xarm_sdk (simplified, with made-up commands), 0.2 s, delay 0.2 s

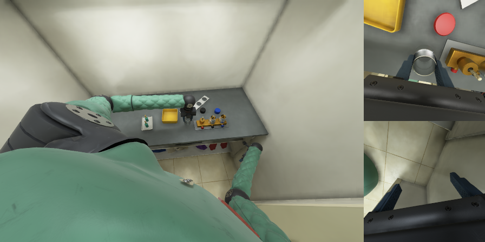R 732 -233 577, 0 0 -100, 95 -30 0, 110. L 597 312 898, 1 0 -100, 65 -76 0, 46. Base. Head 34 55. Camera 122 45 1678, 47 31 -83, 56 -83 0
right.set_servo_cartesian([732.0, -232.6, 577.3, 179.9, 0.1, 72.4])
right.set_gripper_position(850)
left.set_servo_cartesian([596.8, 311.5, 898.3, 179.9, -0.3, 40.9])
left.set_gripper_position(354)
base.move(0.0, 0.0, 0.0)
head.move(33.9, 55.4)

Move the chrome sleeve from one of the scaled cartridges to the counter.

right.set_servo_cartesian([732.0, -232.7, 577.1, 179.9, 0.1, 72.4])
left.set_servo_cartesian([585.3, 325.7, 869.3, 179.9, -0.4, 40.9])
left.set_gripper_position(278)
